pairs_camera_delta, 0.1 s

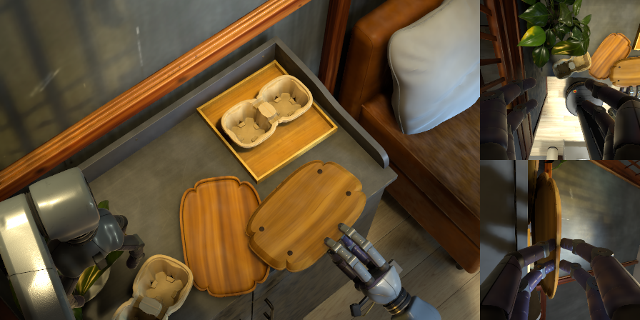R 207 165 1702, -69 -72 -8, 20 -8 -98, 1, tips 22 -12 176, 22 9 175, -22 6 175, -22 -16 176. L -234 182 1304, 0 47 88, 78 -55 29, 86, tips 22 53 176, 22 -52 176, -22 -52 176, -22 52 176. Camera 2431, 0 -47 -88

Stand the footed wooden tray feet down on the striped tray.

R: position x=-10 y=-19 z=-16 rotation rx=+4.1 ry=+6.5 rz=-5.5 grip=-1 thumb thumb_x=+0 thumb_y=+6 thumb_z=-2 index index_x=+0 index_y=-11 index_z=-4 middle middle_x=+0 middle_y=-9 middle_z=-3 ring ring_x=+0 ring_y=+10 ring_z=-3 | L: position x=+0 y=+0 z=+0 index index_x=+0 index_y=-1 index_z=+0 middle middle_x=+0 middle_y=-1 middle_z=+0 ring ring_x=+0 ring_y=+1 ring_z=+0
